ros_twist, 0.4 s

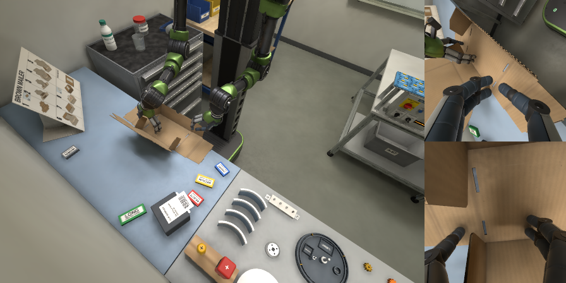R 524 -109 868, 10 2 -99, -6 100 1, 101, tips 0 -60 145, 12 59 146, -12 57 147. L 421 132 945, 37 -59 -72, -38 62 -69, 10, tips 0 14 145, 12 -13 146, -12 -13 146. Base. Camera 895 521 1711, -49 -29 -82, -59 80 7

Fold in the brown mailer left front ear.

right_twist: {linear: {x: -0.001, y: 0.000, z: 0.001}, angular: {x: 0.00, y: 0.00, z: 0.00}}
right_gripper: {position: 0.099}
right_thumb: {thumb_x: 0.000, thumb_y: 0.000, thumb_z: 0.000}
right_index: {index_x: 0.000, index_y: 0.000, index_z: 0.000}
right_middle: {middle_x: 0.000, middle_y: 0.000, middle_z: 0.000}
left_twist: {linear: {x: -0.191, y: -0.047, z: -0.058}, angular: {x: 0.03, y: 0.03, z: 0.99}}
left_gripper: {position: 0.010}
left_thumb: {thumb_x: 0.000, thumb_y: 0.000, thumb_z: 0.000}
left_index: {index_x: 0.000, index_y: 0.000, index_z: 0.000}
left_middle: {middle_x: 0.000, middle_y: 0.000, middle_z: 0.000}
cmd_vel: {linear: {x: 0.000, y: 0.000}, angular: {z: 0.000}}
